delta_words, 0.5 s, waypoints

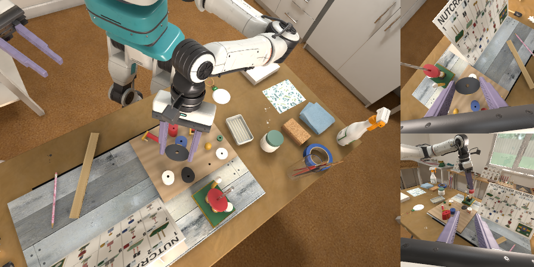R -337 464 393, 80 40 -45, -49 0 -87, 40. L -2 535 195, -9 94 -33, -97 -1 23, 64. Base. Camera 801, 10 90 43, 99 -11 0

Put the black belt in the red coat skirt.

R right 0 L right 81 up 91 near 69 cw 30 tipright 1 close 10 B500500500
